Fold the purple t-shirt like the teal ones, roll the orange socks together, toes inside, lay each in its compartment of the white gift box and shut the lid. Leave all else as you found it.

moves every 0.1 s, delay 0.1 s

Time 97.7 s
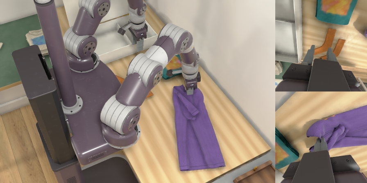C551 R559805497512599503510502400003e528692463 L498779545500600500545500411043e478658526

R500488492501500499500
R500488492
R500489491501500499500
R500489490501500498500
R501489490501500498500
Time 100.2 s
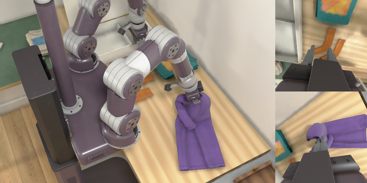C551 R561785468535592514513510401003e516672436 L498779545500600500545500411043e478658526

R500498486504499497500
R500499485504498498500
R500499485505497500500
R501499486507497501500
R500500486509496502500
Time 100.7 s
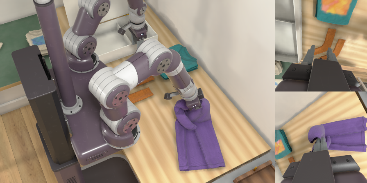C551 R562785461538590523517518403003e510675425 L498779545500600500545500411043e478658526

R500501486511495503500e502504483
R501501486513495504500e512500486 Le501499500
R502501486514495503500e520500487 Le500501500
R501502486515494504500
R501502486516494504500
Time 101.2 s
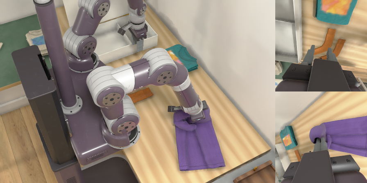C551 R563786454530584545524539411003e513676416 L498779545500600500545500411043e479658526

R500503486516494505500
R500503487514495504500
R500502492509497503500
hold
hold
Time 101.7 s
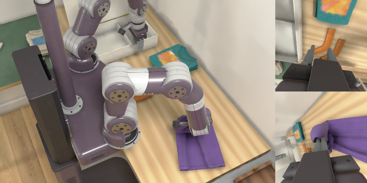C551 R563787448519573565527560425003e525681408 L498779545500600500545500411043e478658526

R498499500
hold
hold
hold
R500501495507498503500
R500503490514496506500
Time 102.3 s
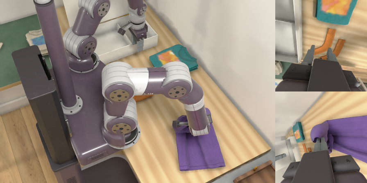C551 R563787448519574565527559424003e525681408 L498779545500600500545500411043e478658526

R501505486517495508500
R501506486517495508500
R500506488516496508500
R500506488515497508500
R499506489513498507500
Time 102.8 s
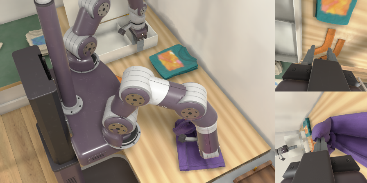C551 R564790442503553585522583448003e539697394 L498779545500600500545500411043e478658526

R500507489512498506500
R500507489511499506500
R500508489511499505500
R500508490510499505500
R500508491509499505500
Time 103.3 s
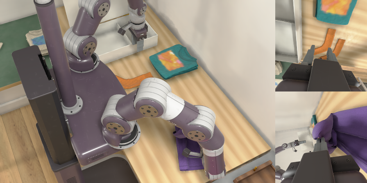C551 R564794436496535594515593466003e544709387 L498779545500600500545500411043e478658526

R500508491509500505500
R499509491508500504500
R500509491508500504500
R500510492507500503500
R500510493506500503500
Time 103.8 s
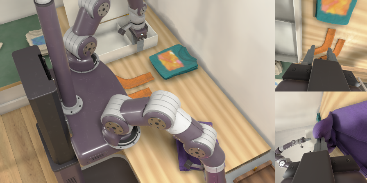C551 R565799431492519598507598481003e546724382 L498779545500600500545500411043e478658526

R500510493506500503500
R499510493505500503500
R499510494504501503500
R499506496
hold
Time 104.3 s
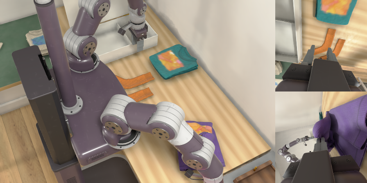C551 R565805427491508599501600492003e545738379 L498779545500600500545500411043e478658526

hold
R499499501
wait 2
R499499501
hold
R499499501
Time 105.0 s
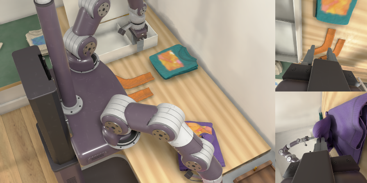C551 R565806427491509599501600491003e545738379 L498779545500600500545500411043e478658526

hold
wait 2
R499499498
R499499496
R500500493
R501500490
